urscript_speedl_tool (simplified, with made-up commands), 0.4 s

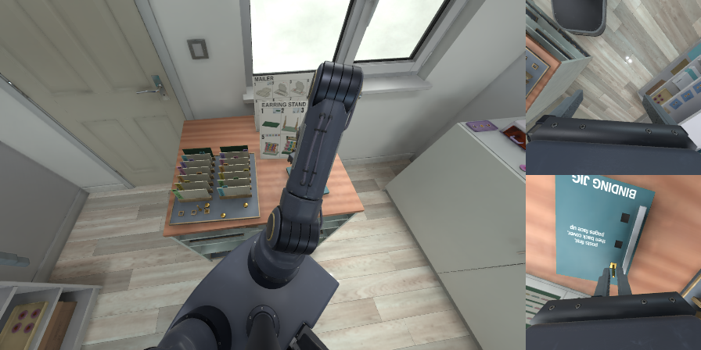R 170 700 510, 0 100 0, -85 0 -53, 12. L -608 455 18, 0 100 0, -69 0 -72, 110. Base. Head -46 56. Camera 756, 0 83 56, 100 0 0

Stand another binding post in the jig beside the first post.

right: speedl(in_tool([0.001, -0.002, -0.011, 0.00, 0.00, 0.00]), a=5)
right: rq_move(203)
left: speedl(in_tool([0.000, 0.000, 0.000, 0.00, 0.00, 0.00]), a=5)
left: rq_move(0)
set_base([0.000, 0.000, 0.000])
set_head([0.00, 0.00])
